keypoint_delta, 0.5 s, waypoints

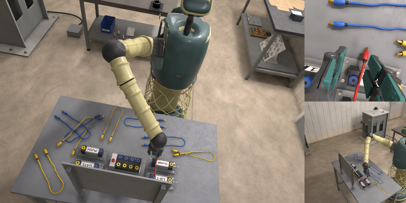R 153 1198 553, 4 98 18, 98 -1 -19, 42. Base. Camera 1299, 9 79 61, 99 -11 0

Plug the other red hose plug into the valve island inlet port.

R528515502517492533506492528 B500500500
